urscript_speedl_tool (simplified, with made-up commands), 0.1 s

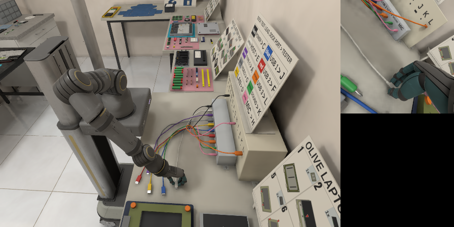R -15 763 427, 0 100 -5, 100 0 -1, 11, tips 12 27 105, 20 49 106, 6 50 105. Base. Camera 776, -4 67 74, 100 5 0

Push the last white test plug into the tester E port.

speedl(in_tool([0.000, 0.000, 0.000, 0.00, 0.00, 0.00]), a=5)
rq_move(255)
set_thumb([0.010, 0.077, -0.031])
set_index([-0.009, -0.036, -0.014])
set_middle([-0.001, -0.033, -0.016])
set_base([0.000, 0.000, 0.00])
